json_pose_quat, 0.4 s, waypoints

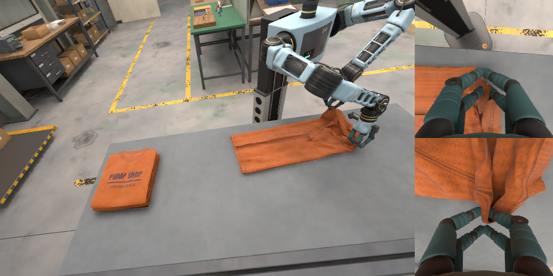R 487 -49 868, 16 -9 -98, 30 95 -4, 0, tips 19 -9 128, 19 7 128, -19 5 128, -19 -5 127. L 258 69 904, -17 6 -98, 45 89 -2, 0, tips 19 3 131, 19 -6 133, -19 -5 131, -19 11 132. Base. Camera 653 -910 1635, -63 31 -71, 55 82 -13
{"right": {"position": [0.487, -0.049, 0.868], "rotation": [0.084, 0.149, 0.985, -0.032], "gripper": 0.000, "thumb": [0.019, -0.009, 0.128], "index": [0.019, 0.007, 0.128], "middle": [-0.019, 0.005, 0.128], "ring": [-0.019, -0.005, 0.127]}, "left": {"position": [0.258, 0.069, 0.904], "rotation": [0.088, -0.231, -0.969, -0.009], "gripper": 0.000, "thumb": [0.019, 0.003, 0.131], "index": [0.019, -0.006, 0.133], "middle": [-0.019, -0.005, 0.131], "ring": [-0.019, 0.011, 0.132]}, "base": [0.000, 0.000, 0.000]}

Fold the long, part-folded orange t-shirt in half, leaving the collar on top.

{"right": {"position": [0.470, -0.090, 0.921], "rotation": [0.083, 0.171, 0.981, -0.028], "thumb": [0.019, 0.008, 0.119], "index": [0.019, -0.020, 0.110], "middle": [-0.019, -0.020, 0.111], "ring": [-0.019, 0.019, 0.111]}, "left": {"position": [0.238, 0.032, 0.948], "rotation": [0.087, -0.235, -0.968, -0.014], "thumb": [0.019, -0.022, 0.115], "index": [0.019, 0.032, 0.105], "middle": [-0.019, 0.029, 0.106], "ring": [-0.019, -0.026, 0.107]}}
